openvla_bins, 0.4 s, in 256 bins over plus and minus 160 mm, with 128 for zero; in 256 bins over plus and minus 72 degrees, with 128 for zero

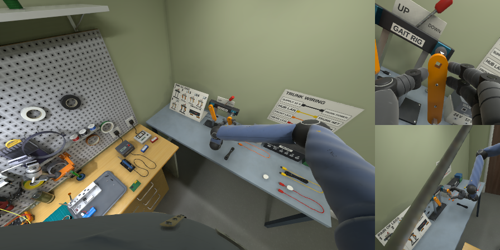R 335 -25 999, 56 -60 57, 75 6 -66, 32, tips 0 -28 176, 15 27 177, -15 26 178. Base. Camera 958, 0 -68 -73

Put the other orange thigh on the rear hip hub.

134 115 128 128 129 129 29 128 128 128 128 128 128 128 128 128 128 128 128
